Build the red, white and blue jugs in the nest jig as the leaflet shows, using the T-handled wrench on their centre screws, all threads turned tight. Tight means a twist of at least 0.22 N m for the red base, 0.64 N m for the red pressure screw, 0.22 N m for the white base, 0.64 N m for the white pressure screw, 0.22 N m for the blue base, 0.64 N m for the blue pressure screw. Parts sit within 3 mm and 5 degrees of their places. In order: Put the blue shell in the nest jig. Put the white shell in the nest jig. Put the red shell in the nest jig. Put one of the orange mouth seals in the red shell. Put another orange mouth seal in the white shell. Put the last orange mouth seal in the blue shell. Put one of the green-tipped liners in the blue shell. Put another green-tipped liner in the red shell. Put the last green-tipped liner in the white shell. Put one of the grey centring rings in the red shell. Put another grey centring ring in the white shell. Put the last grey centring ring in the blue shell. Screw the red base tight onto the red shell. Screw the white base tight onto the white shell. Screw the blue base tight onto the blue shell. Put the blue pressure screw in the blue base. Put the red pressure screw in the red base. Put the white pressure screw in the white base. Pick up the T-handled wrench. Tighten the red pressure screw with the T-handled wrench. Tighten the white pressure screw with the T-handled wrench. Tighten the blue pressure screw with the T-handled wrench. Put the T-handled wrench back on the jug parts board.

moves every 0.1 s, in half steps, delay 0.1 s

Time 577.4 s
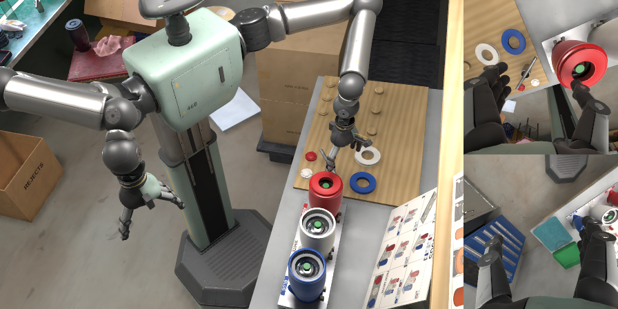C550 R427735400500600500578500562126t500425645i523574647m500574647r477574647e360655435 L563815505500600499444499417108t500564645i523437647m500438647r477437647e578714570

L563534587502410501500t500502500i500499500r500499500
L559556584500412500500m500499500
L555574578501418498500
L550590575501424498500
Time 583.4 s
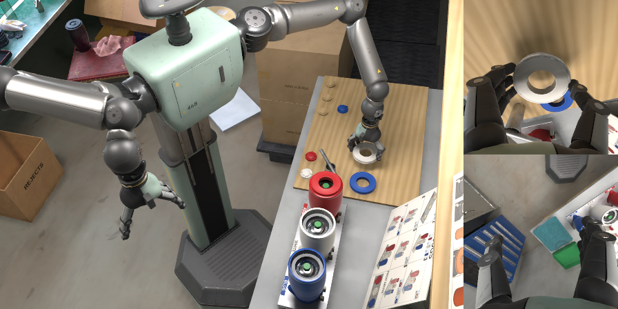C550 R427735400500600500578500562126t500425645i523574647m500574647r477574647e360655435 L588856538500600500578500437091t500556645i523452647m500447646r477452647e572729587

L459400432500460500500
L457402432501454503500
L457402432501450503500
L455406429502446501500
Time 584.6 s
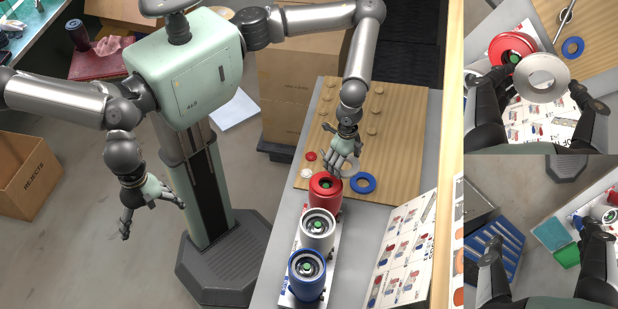C550 R427735400500600500578500562126t500425645i523574647m500574647r477574647e360654435 L556810482500600500569500572091t500556645i523452647m500447646r477452647e579712546

L434496397500418500500e475478368
L437500396499426502500e468492376
L438510398499436502500
L444518411498448499500
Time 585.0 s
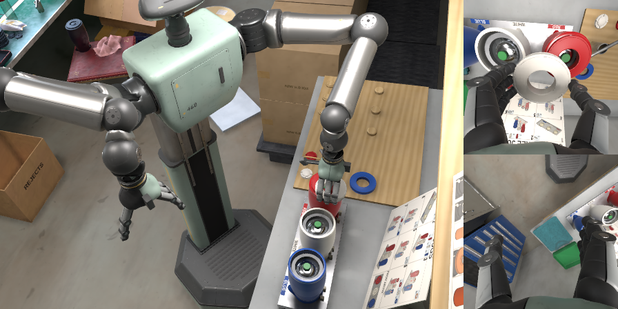C550 R426735400500600500578500562126t500425645i523574647m500574647r477574647e360655436 L542811459500600501521499598091t500556645i523452647m500447646r477452647e572710519

L451526423498460499500
L464532442498474499500
L476536463498486499500
L488530484497494501500
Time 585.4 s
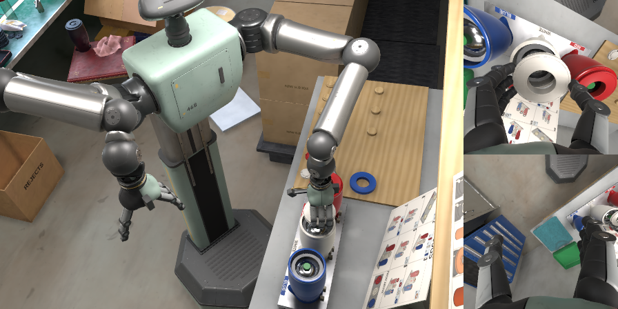C550 R426735399500600500578500562126t500425645i523574647m500574647r477574647e360655436 L533818445500600501499499600091t500556645i523452647m500447646r477452647e565717504

L497522497497498501500
L501510504
L501502504
hold
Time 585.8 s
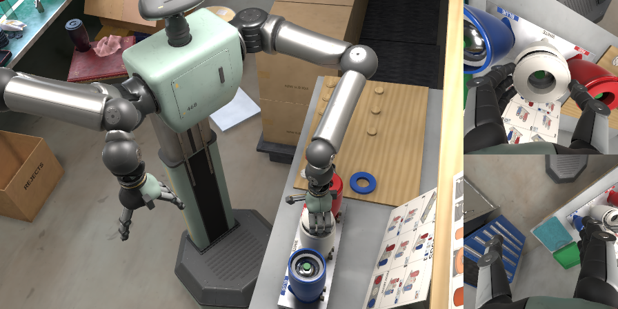C550 R427735400500600500578500562126t500425645i523574647m500574647r477574647e360655436 L533821445500600500498500600091t500556645i523452647m500447646r477452647e565719504

hold
hold
hold
L503498505
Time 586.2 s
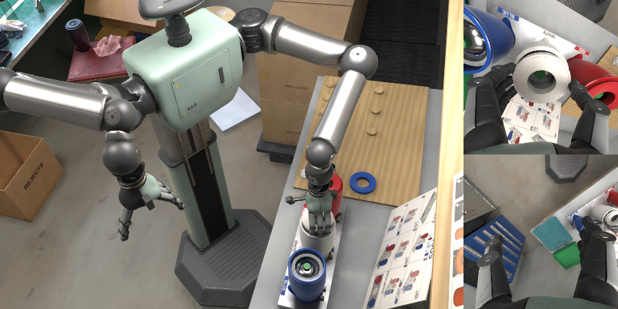C550 R426735399500600500578500562126t500425645i523574647m500574647r477574647e360655436 L532821445500600500498500600091t500556645i523452647m500447646r477452647e565719504

hold
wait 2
L499498502
hold
hold
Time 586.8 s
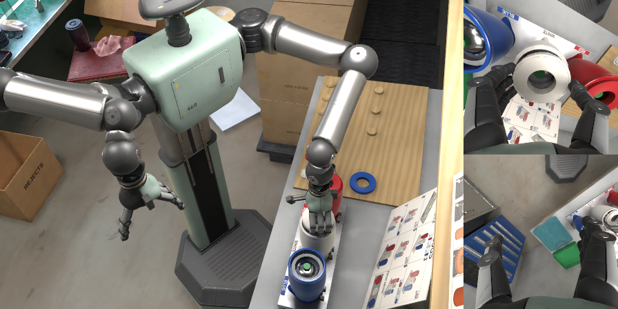C550 R426735400500600500578500562126t500425645i523574647m500574647r477574647e360655436 L533821445500600500498500600091t500556645i523452647m500447646r477452647e565719504

hold
L498504499e494498494
L497508497
L498508499
L499506502
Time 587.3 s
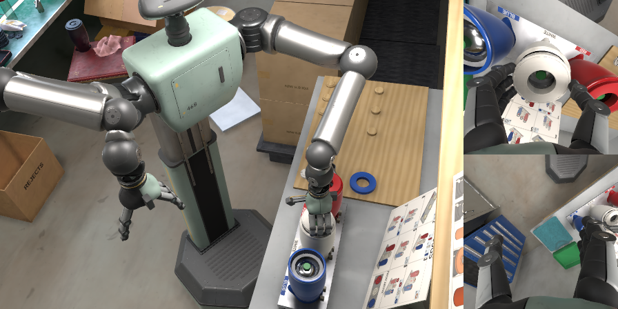C550 R426735400500600500578500562126t500425645i523574647m500574647r477574647e360655435 L532822444500600500498500600091t500556645i523452647m500447646r477452647e564719503

hold
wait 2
Lt500487500i500506500m500509500r500506500
Lt500499500i500500501m500500501r500500501
Lt500501500i500499500m500499500r500499500
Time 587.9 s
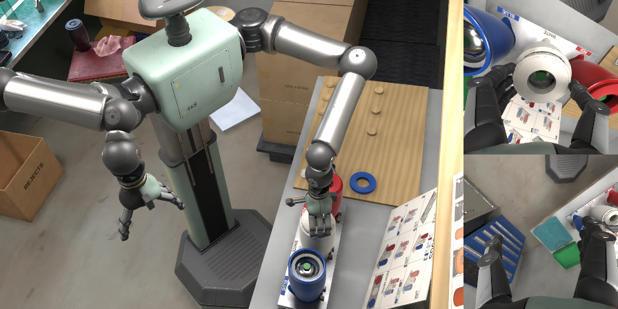C550 R426735400500600500578500562126t500425645i523574647m500574647r477574647e360655435 L532823444500600500498500600092t500557645i523452647m500447646r477452647e564719503

Li500499500m500499500
Li500499500r500499500
Lt500501500i500499500m500499500r500499500
Lt500504500i500495500m500495500r500495500
Lt500505500i500491500m500492500r500492500
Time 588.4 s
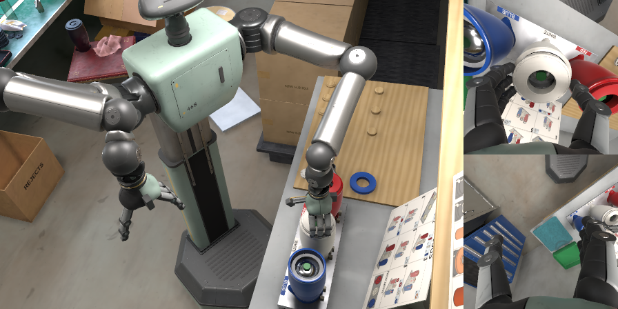C550 R426735400500600500578500562126t500425645i523574647m500574647r477574647e360655435 L532823444500600500498500600096t500559645i523450647m500445647r477450647e564719503

Lt500503500i500492499m500495500
Lt500499500m500499500r500496499
Lm500502500
hold
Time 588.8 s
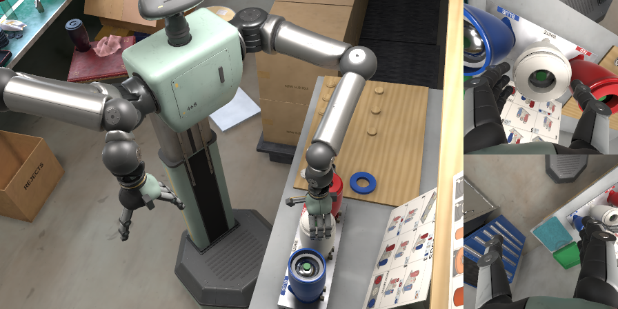C550 R426735400500600500578500562126t500425645i523574647m500574647r477574647e360655435 L532823444500600500498500600102t500560645i523442647m500440647r477442647e564719503

L499500504t500496500i500501500r500501500
L499504504t500493500i500505500m500504500r500505500
L500506506t500490500i500508500m500507500r500508500
Lt500501500i500511500m500510500r500510500
Li500510500m500504500r500505500
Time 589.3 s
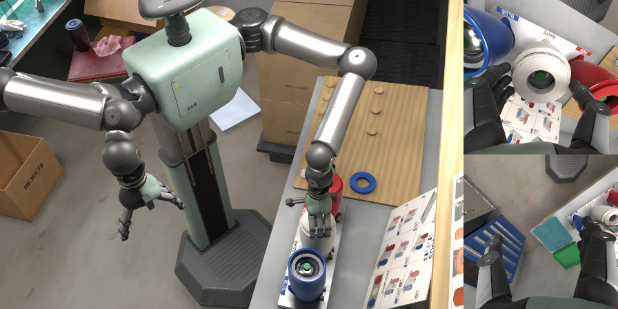C550 R426735400500600500578500562126t500425645i523574647m500574647r477574647e360655435 L532824445500600500498500600094t500556645i523447647m500444647r477448646e564720503

L499500502i500505500m500499500r500500501
Lt500495501i500501500m500502500r500502500
Lt500485501i500506500m500508501r500507500
Lt500475500i500511500m500513501r500513500
